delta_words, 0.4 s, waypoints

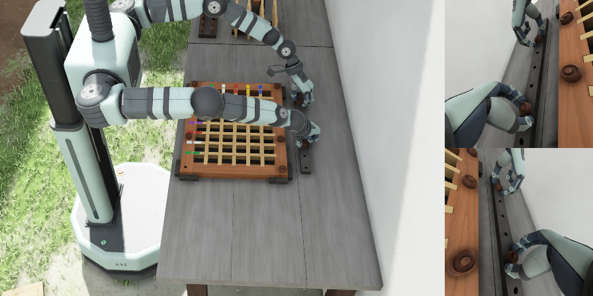R 285 1134 1003, -1 100 1, 79 0 62, 27, tips 12 20 105, 20 59 106, 5 60 105, -8 33 55. L 291 1134 1205, -1 100 0, -75 -1 67, 28, tips 12 -19 104, 20 -59 105, 5 -59 105, -9 -34 55. Base. Camera 1160, 1 76 65, 100 -1 0

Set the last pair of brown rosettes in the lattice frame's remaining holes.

R down 1 tipaway 0 close 20t502517496i499488498m500490498r500501499 L right 0 close 11t500494500i500505500m500505500r500500500 B500500500
